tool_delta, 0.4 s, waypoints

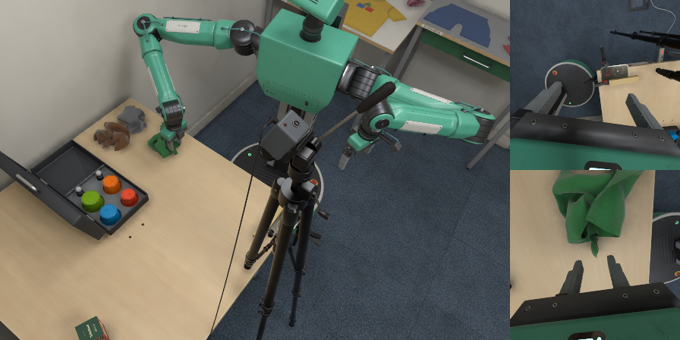R -203 1341 1068, 0 100 1, 57 0 82, 41. L 430 977 773, 0 100 1, -80 0 -61, 110. Base. Camera 1418, 9 81 58, 99 -11 0

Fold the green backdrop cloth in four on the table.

R499500530 L500500500500500500500 B500500500
